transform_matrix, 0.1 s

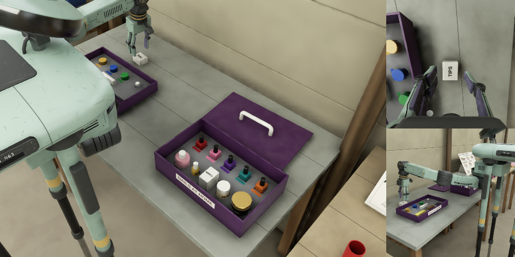R 667 410 70, 0 12 -99, 100 -4 0, 60. Base. Camera -52 -684 914, 48 51 -71, 74 -68 1
matrix: 0.039 0.999 0.004 0.667 0.992 -0.039 0.124 0.410 0.124 -0.001 -0.992 0.070; gripper: 0.060
base: 0.000 0.000 0.000

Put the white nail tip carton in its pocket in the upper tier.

matrix: 0.039 0.999 0.004 0.667 0.991 -0.039 0.124 0.410 0.124 -0.001 -0.992 0.064; gripper: 0.051
